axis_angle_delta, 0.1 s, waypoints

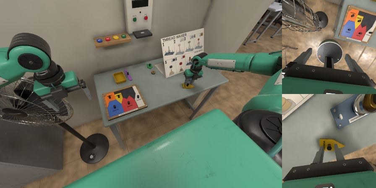R 495 -616 38, 1 1 -100, -34 -94 -1, 34. L 454 95 296, 0 0 -100, 0 -100 0, 110. Camera 123 -35 655, 55 -27 -79, -44 -90 0

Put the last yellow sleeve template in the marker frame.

right position: 0.0 -0.1 -1.3; rotation: -0.53 -0.11 -0.84 0.7
left position: 0.0 0.0 0.0; rotation: -0.73 -0.69 -0.02 0.1
